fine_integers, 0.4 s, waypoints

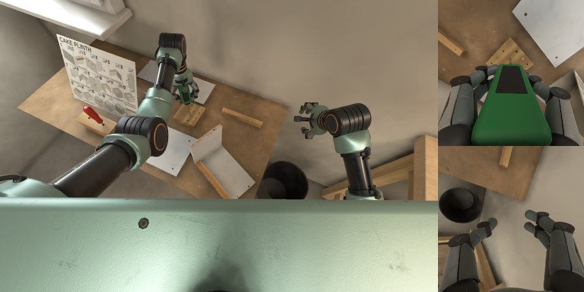R 487 -313 217, 54 -3 -84, 84 0 54, 46, tips 0 -32 145, 12 31 147, -12 31 147. L 630 146 169, -3 0 -100, -31 95 1, 35, tips 0 26 145, 12 -27 146, -12 -26 146. Base. Camera 116 0 785, 42 0 -91, 1 -100 0
48674,-31332,21724,18981,18737,5238,4585,0,-3197,14543,1152,3123,14675,-1152,3072,14664,63008,14647,16926,4885,-30736,-19,3491,0,2563,14459,1151,-2664,14586,-1151,-2612,14595,0,0,0

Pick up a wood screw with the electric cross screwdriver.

48591,-31332,21770,18970,18731,5238,4622,0,-3222,14547,1152,3118,14718,-1151,3093,14665,63018,14549,19918,4856,-30759,-37,2032,0,-1710,11970,1151,538,13284,-1152,987,12990,2,2,-3
